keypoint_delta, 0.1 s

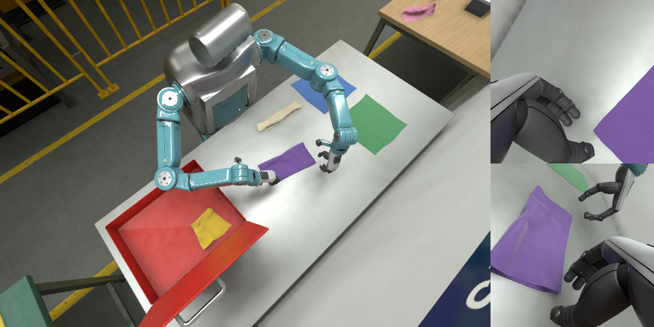R 55 988 321, 4 100 1, 98 -4 17, 36, tips 15 21 125, 22 72 125, 4 72 125. L 312 987 419, -22 87 45, -25 -49 83, 36, tips 15 -21 125, 21 -72 125, 4 -72 125. Base. Camera 1039, -4 92 39, 100 4 0

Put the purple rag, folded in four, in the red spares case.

R506499506496500499504500502t500498500i500503500m500503500 L500494506499501500503504492t500500500i500500500m500500500
